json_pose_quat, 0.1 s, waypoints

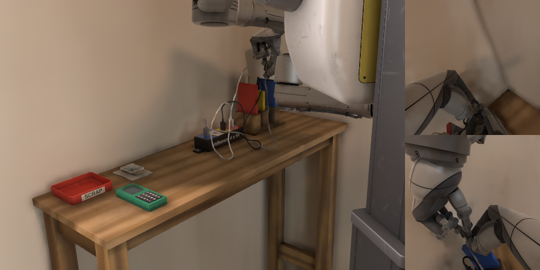R 802 -74 159, 85 35 -40, 42 -91 9, 0, tips 17 44 134, 17 60 137, 7 48 68, -11 47 60. L 808 -70 183, 12 -4 -99, -91 -41 -9, 0, tips 17 -42 134, 18 -58 136, 7 -48 68, -11 -47 60. Base. Camera -574 415 449, 93 -18 -31, -21 -98 -4
{"right": {"position": [0.802, -0.074, 0.159], "rotation": [0.081, -0.811, -0.202, -0.544], "gripper": 0.000, "thumb": [0.017, 0.044, 0.134], "index": [0.017, 0.060, 0.137], "middle": [0.007, 0.048, 0.068], "ring": [-0.011, 0.047, 0.060]}, "left": {"position": [0.808, -0.070, 0.183], "rotation": [0.015, -0.839, 0.541, -0.061], "gripper": 0.000, "thumb": [0.017, -0.042, 0.134], "index": [0.018, -0.058, 0.136], "middle": [0.007, -0.048, 0.068], "ring": [-0.011, -0.047, 0.060]}, "base": [0.000, 0.000, 0.000]}

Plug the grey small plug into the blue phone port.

{"right": {"position": [0.802, -0.074, 0.154], "rotation": [0.081, -0.812, -0.202, -0.542], "thumb": [0.021, 0.075, 0.118], "index": [0.025, 0.023, 0.117]}, "left": {"position": [0.809, -0.070, 0.174], "rotation": [0.014, -0.839, 0.541, -0.059], "thumb": [0.019, -0.056, 0.130], "index": [0.020, -0.044, 0.130]}, "base": [0.000, 0.000, 0.001]}
